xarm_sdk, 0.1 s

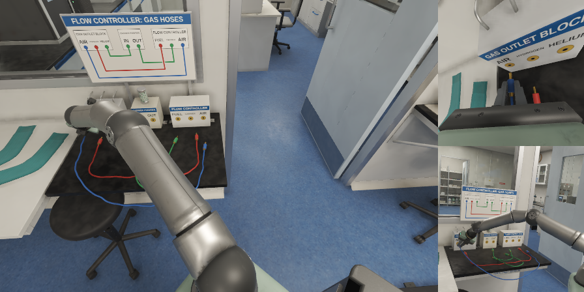R 883 -90 63, 66 -18 -73, -65 -62 -44, 14. Base. Camera -17 88 675, 45 -54 -71, -77 -64 0
arm.set_servo_cartesian([883.5, -89.6, 63.1, -148.8, -31.7, -64.0])
arm.set_gripper_position(104)
base.move(0.0, 0.0, 0.0)

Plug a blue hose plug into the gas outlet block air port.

arm.set_servo_cartesian([892.5, -99.0, 62.1, -148.7, -31.7, -63.8])
arm.set_gripper_position(0)
base.move(0.0, 0.1, 0.0)
